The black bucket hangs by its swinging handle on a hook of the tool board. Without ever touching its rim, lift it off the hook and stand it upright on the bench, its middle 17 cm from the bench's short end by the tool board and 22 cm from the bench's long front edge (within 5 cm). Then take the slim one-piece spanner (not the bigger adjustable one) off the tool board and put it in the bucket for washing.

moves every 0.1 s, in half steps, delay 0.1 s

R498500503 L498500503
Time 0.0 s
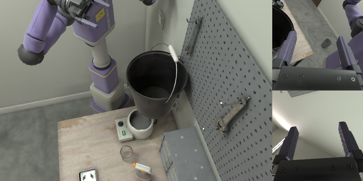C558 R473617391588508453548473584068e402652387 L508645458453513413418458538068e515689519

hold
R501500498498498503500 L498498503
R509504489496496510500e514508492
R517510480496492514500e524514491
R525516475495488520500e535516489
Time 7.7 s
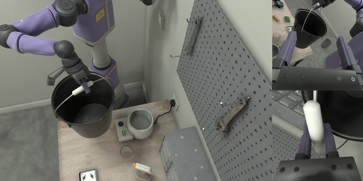C558 R449687368526591468444541572019e383644400 L508645458453513413418458538068e515689519

R461590487501518503500
R477596495502510501500
R490600501502504501500
R497602505
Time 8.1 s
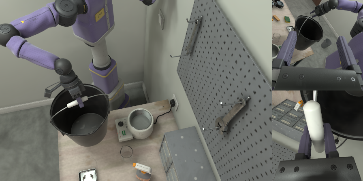C558 R439710363521591464456542579019e381643401 L508645458453513413418458538068e515689519

R500598507
R500586507
R499570509
R499548509
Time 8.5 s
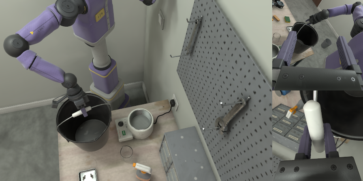C558 R439731363520591464456541580019e389650394 L508645457453513413418458538068e515689519

R502528508
R500512507
hold
hold
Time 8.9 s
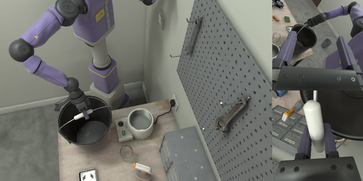C558 R439737363520591464455541580019e392653392 L508645458453513413418458538068e515689519

hold
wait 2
R503496507
R506498506
hold
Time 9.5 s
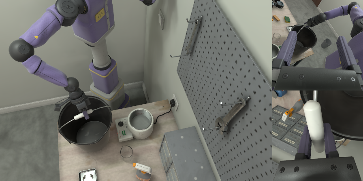C558 R439737363520591465455541580019e393653392 L508645458453513413418458538068e515689519

hold
R497496505
hold
R499498506
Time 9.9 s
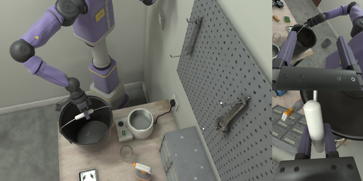C558 R440738363520591465455541580019e393654392 L508645458453513413418458538068e515689519

R499504506
R500508504
R500508504
R499506506
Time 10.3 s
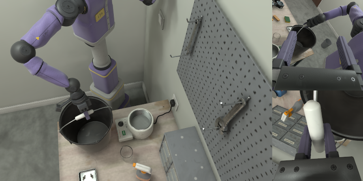C558 R440739363520591464455541580019e394654391 L508645458453513413418458538068e515689519

R497506505
R497508505501500503500
R499508506
R500508504
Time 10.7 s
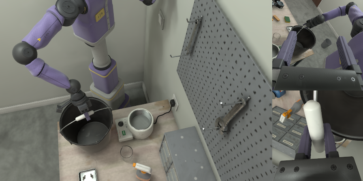C558 R440742363519591465455540580019e395655390 L508645458453513413418458538068e515689519

R500496504
hold
hold
hold
